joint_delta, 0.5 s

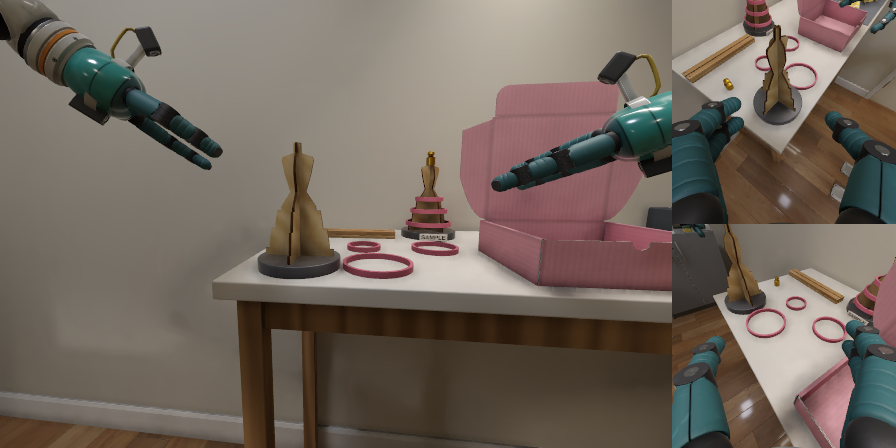R joints 55 79 -17 115 -78 36 -114, 570 -168 142, 51 76 -40, 84 -53 7, 126, tips 0 -74 145, 12 72 147, -12 72 147. L joints 45 98 -5 116 -60 44 -115, 531 235 178, 47 -67 -57, -82 -58 0, 89, tips 0 54 145, 12 -53 147, -12 -52 147. Torso joints 353. Base. Head 8 8. Camera 183 13 134, 98 14 -14, 14 -99 0

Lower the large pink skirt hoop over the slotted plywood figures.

R694329313433260572660500t500500501i500500500m500500500 L498500502500502499498501t500500500i500500500m500500500 B500500500 E500500
